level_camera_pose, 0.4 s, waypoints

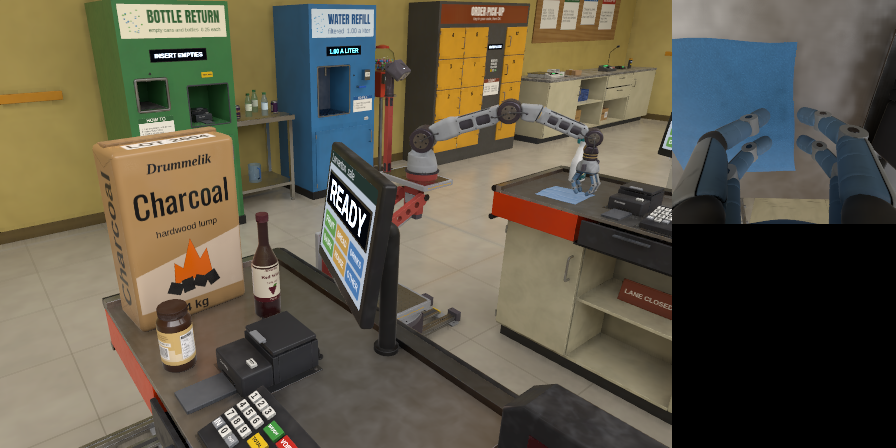R 1141 725 2226, 0 100 0, 64 0 -77, 29, tips 18 -23 147, 18 23 147, -18 23 147, -18 -23 147. Base. Camera 1628, 0 37 93, 100 1 0
R785681807500600500564500423029t500500500i500500500m500500500r500500500 B500500500

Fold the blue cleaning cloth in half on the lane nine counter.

R785686807500600500564500423030t500499500i500500499m500500499r500500499
